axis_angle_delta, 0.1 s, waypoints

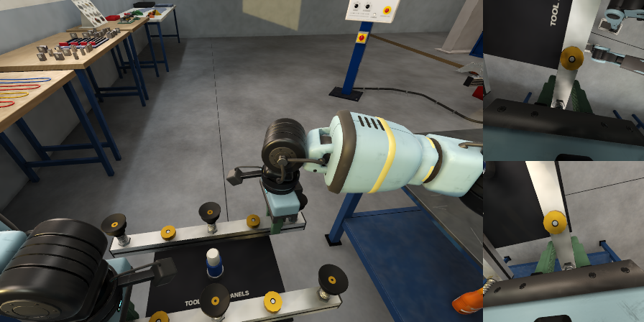R 501 -129 874, 0 0 -100, 100 1 0, 30. L 337 145 874, 0 -1 -100, -100 -1 0, 30. Base. Head -9 39. Camera 210 -13 1297, 77 -12 -63, -15 -99 0

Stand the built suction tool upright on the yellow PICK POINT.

right position: -0.2 0.0 0.6; rotation: -0.04 -0.42 -0.91 0.3; gripper: 0.0
left position: -0.3 0.0 0.5; rotation: -0.02 -0.49 -0.87 0.4; gripper: 0.0
base: 4.9 0.0 0.0
head: 0.3 0.3
